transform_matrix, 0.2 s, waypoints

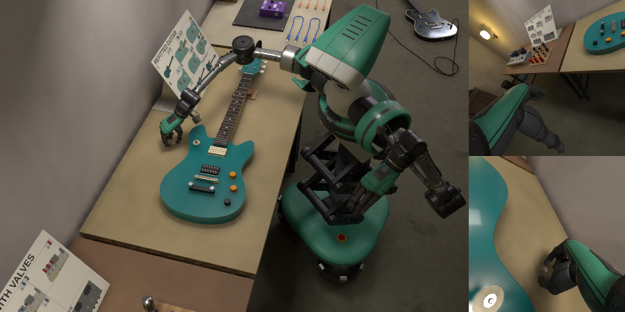R 679 -328 17, -1 -2 -100, 100 -6 -1, 13, tips 15 27 124, 15 67 125, 6 44 74, -10 40 66, -22 39 60. L 338 415 258, 0 0 -100, -100 0 0, 96, tips 15 12 123, 21 -106 124, 4 -106 125, -13 -107 122, -28 -104 102. Base. Camera 1083 996 1400, -31 -60 -74, -87 49 -3
right matrix: 0.063 0.998 -0.007 0.679 0.998 -0.063 -0.020 -0.328 -0.021 -0.005 -1.000 0.017; gripper: 0.013; thumb: 0.015 0.027 0.124; index: 0.015 0.067 0.125; middle: 0.006 0.044 0.074; ring: -0.010 0.040 0.066; little: -0.022 0.039 0.060
left matrix: 0.000 -1.000 -0.002 0.338 -1.000 0.000 0.000 0.415 0.000 0.002 -1.000 0.258; gripper: 0.096; thumb: 0.015 0.012 0.123; index: 0.021 -0.106 0.124; middle: 0.004 -0.106 0.125; ring: -0.013 -0.107 0.122; little: -0.028 -0.104 0.102
base: 0.000 0.000 0.000

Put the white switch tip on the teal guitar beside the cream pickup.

right matrix: 0.062 0.998 -0.006 0.678 0.998 -0.062 -0.021 -0.327 -0.021 -0.005 -1.000 0.018; middle: 0.006 0.043 0.074; little: -0.021 0.039 0.060
left matrix: 0.000 -1.000 0.000 0.337 -1.000 0.000 -0.001 0.416 0.001 0.000 -1.000 0.258
